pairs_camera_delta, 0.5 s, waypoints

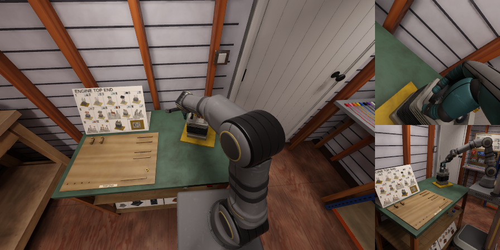R -10 -52 727, 0 64 77, 8 -77 63, 13, tips 13 22 105, 13 57 105, 5 37 62. Base. Camera 746, 0 -65 -76

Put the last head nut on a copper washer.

position x=-125 y=+171 z=-19 rotation rx=-0.9 ry=+7.8 rz=+9.2 grip=+1 thumb thumb_x=+0 thumb_y=+0 thumb_z=+0 index index_x=+0 index_y=+0 index_z=+0 middle middle_x=+0 middle_y=+0 middle_z=+0 | base forward=+0 left=+0 turn_left=+0.0
